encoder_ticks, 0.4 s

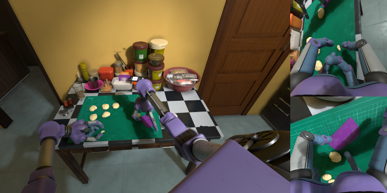R joints 29 17 71 59 -124 -50, 634 -417 30, 0 0 -100, 4 100 0, 64, tips 0 -42 174, 146 0 157, 0 42 173, -145 0 159. L joints 40 -13 41 67 -90 28, 690 -102 40, 3 -76 -64, -100 -4 0, 36, tips 0 27 179, 35 0 179, 0 -28 179, 26 0 114. Camera 90 -48 779, 63 -43 -65, -57 -82 0
2373,2244,2852,2714,637,1479,64,0,-42,174,146,0,157,0,42,173,-145,0,159,2504,1900,2515,2813,1022,2366,36,0,27,179,35,0,179,0,-28,179,26,0,114

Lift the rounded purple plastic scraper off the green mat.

2373,2244,2831,2695,668,1450,64,0,-42,174,146,0,157,0,42,174,-146,0,158,2504,1901,2515,2813,1022,2367,36,0,28,180,34,0,179,0,-28,179,26,0,114
